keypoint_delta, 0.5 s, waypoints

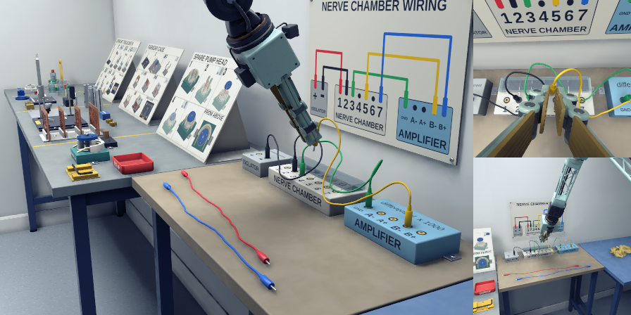R 145 250 1088, 49 82 30, 34 14 -93, 10. Camera 405, 0 27 96, 100 1 0

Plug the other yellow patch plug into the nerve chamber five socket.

R496569504523493484519485504
